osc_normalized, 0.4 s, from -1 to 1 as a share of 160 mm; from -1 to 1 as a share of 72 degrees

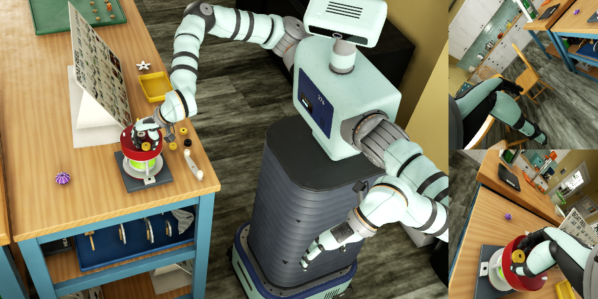R 589 -82 154, 0 1 -100, 75 -66 -1, 27, tips 12 20 105, 20 59 106, 5 59 105. L 356 449 248, 0 0 -100, -100 0 0, 81, tips 13 10 103, 18 -89 104, 3 -90 105. Base. Camera 854 865 1188, -33 -60 -73, -91 40 8

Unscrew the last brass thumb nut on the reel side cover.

[0.003, 0.007, 0.000, 0.003, -0.003, -0.381, 0.88, 0.002, 0.049, -0.010, -0.003, -0.027, -0.006, 0.001, -0.022, -0.007, 0.000, 0.000, 0.000, 0.000, 0.000, 0.000, -1.00, 0.000, 0.000, 0.000, 0.000, 0.000, 0.000, 0.000, 0.000, 0.000, 0.000, 0.000, 0.000]
